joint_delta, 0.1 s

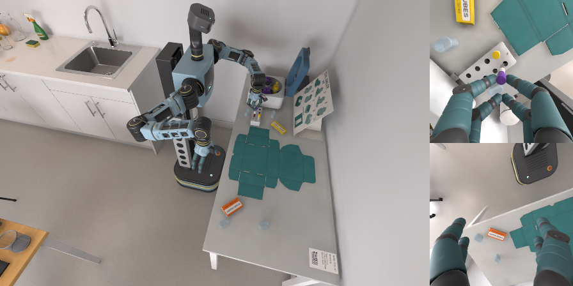R joints 99 128 -81 133 -83 106 115, 218 -472 271, 0 0 -100, 34 94 0, 112, tips 19 -66 131, 19 66 131, -19 66 131, -19 -66 131. L joints 57 39 -70 117 -113 99 -55, 389 106 126, 0 0 -100, -60 -80 0, 11, tips 19 13 131, 19 -14 131, -19 -5 131, -19 7 130. Torso joints 716. Base. Camera 403 -987 1094, -16 59 -79, 97 25 -1

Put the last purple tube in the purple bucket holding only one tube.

R500500500501500500500500t500500500i500500500m500500500r500500500 L529579555530572529453489t500491497i500514494m500512494r500489495 B500500500
